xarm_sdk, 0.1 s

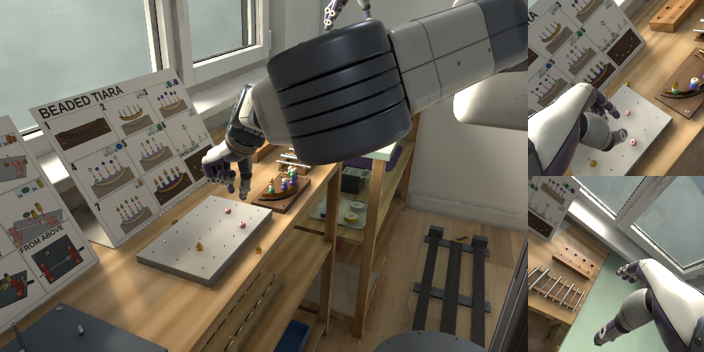R 431 -281 356, 0 0 -100, 100 0 0, 96, tips 15 -12 123, 21 106 124, 4 106 125, -13 107 122, -28 104 102. L 490 234 93, -4 -10 -99, -94 35 0, 9, tips 15 -29 125, 15 -64 125, 7 -43 75, -10 -40 66, -21 -39 59. Base. Camera 116 850 475, 41 -80 -44, -89 -45 -1
right.set_servo_cartesian([431.1, -280.9, 355.5, -180.0, 0.0, 90.0])
right.set_gripper_position(850)
right.move_thumb(14.9, -12.0, 123.1)
right.move_index(21.1, 105.7, 124.2)
right.move_middle(3.9, 106.3, 125.3)
right.move_ring(-12.5, 106.7, 121.6)
right.move_little(-28.1, 104.4, 102.2)
left.set_servo_cartesian([490.3, 233.6, 93.1, 179.9, -5.9, -110.2])
left.set_gripper_position(84)
left.move_thumb(15.1, -29.3, 124.8)
left.move_index(15.1, -64.3, 125.4)
left.move_middle(6.6, -43.2, 74.6)
left.move_ring(-9.6, -40.1, 65.9)
left.move_little(-21.0, -39.1, 59.3)
base.move(0.0, 0.0, 0.0)

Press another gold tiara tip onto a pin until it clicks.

right.set_servo_cartesian([431.1, -281.0, 355.7, -180.0, 0.0, 90.0])
left.set_servo_cartesian([498.6, 292.2, 89.0, 179.9, -5.9, -112.8])
left.set_gripper_position(87)
left.move_thumb(15.3, -29.6, 124.8)
left.move_index(14.9, -64.2, 125.4)
left.move_middle(6.5, -43.6, 74.2)
left.move_ring(-9.6, -40.0, 65.8)
left.move_little(-21.7, -39.0, 59.3)
